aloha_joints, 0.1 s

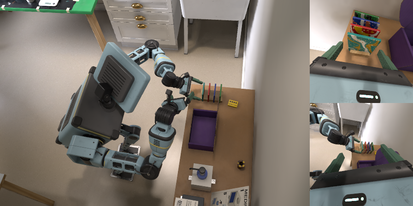R joints 119 6 -35 93 -102 85 -27, 530 78 321, 22 83 -52, 90 3 43, 110. L joints 92 60 -57 129 -156 74 64, 597 273 59, 87 1 -50, 0 -100 -2, 104. Torso joints 263. Base. Camera 703 -642 1615, -20 45 -87, 97 19 -13
[1.601, 1.040, -1.003, 2.247, -2.715, 1.300, 1.121, 0.95, 2.068, 0.103, -0.612, 1.627, -1.776, 1.487, -0.480, 1.00, 0.263, 0.000, 0.000, 0.000]

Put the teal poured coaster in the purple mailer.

[1.596, 1.014, -1.007, 2.192, -2.728, 1.267, 1.103, 0.95, 2.068, 0.104, -0.612, 1.627, -1.775, 1.487, -0.480, 1.00, 0.263, 0.000, 0.000, 0.000]
